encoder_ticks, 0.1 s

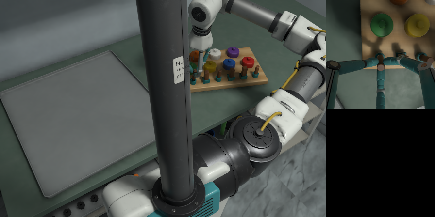R joints 111 76 -90 104 -93 93 -11, 537 -395 86, 16 -7 -99, -77 -63 -8, 10, tips 0 -11 199, 9 6 200, -10 6 200. Torso joints 218. Base. Camera -164 134 836, 59 -33 -74, -49 -87 0
3306,2909,1020,3232,986,3107,1922,10,0,-11,199,9,6,200,-10,6,200,218,0,0,2048

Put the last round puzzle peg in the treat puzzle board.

3303,2910,1019,3238,980,3101,1933,0,0,-6,198,2,2,198,-3,1,197,218,0,0,2048
